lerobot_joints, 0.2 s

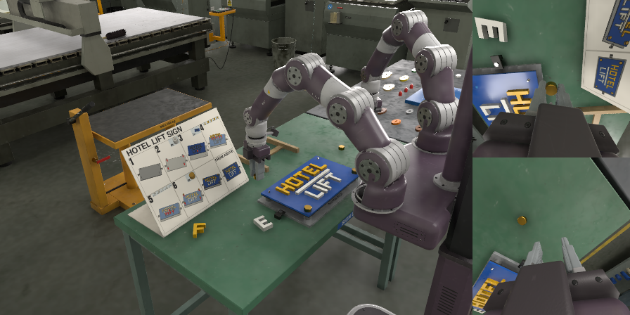R joints 30 22 27 99 -1 32 11, 387 -378 113, 0 -1 -100, -65 -76 1, 41. L joints -6 43 12 86 0 39 80, 516 145 91, 0 0 -100, 96 -27 0, 24. Torso joints 721. Base. Camera -311 1088 871, 61 -62 -49, -73 -68 -4
{"right_j1.pos": 29.9, "right_j2.pos": 22.4, "right_j3.pos": 26.6, "right_j4.pos": 99.3, "right_j5.pos": -0.7, "right_j6.pos": 31.6, "right_j7.pos": 11.2, "right_grip.pos": 43, "left_j1.pos": -5.5, "left_j2.pos": 42.9, "left_j3.pos": 12.2, "left_j4.pos": 85.6, "left_j5.pos": -0.1, "left_j6.pos": 39.3, "left_j7.pos": 80.2, "left_grip.pos": 25, "t1.pos": 721.0, "forward.pos": 0.0, "left.pos": 0.0, "turn_left.pos": 0.0}

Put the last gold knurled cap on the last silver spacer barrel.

{"right_j1.pos": 25.9, "right_j2.pos": 27.2, "right_j3.pos": 25.4, "right_j4.pos": 94.1, "right_j5.pos": -0.2, "right_j6.pos": 33.0, "right_j7.pos": -10.4, "right_grip.pos": 43, "left_j1.pos": -5.7, "left_j2.pos": 39.7, "left_j3.pos": 13.9, "left_j4.pos": 89.4, "left_j5.pos": -0.1, "left_j6.pos": 37.1, "left_j7.pos": 105.4, "left_grip.pos": 1, "t1.pos": 721.0, "forward.pos": 0.0, "left.pos": 0.0, "turn_left.pos": 0.0}
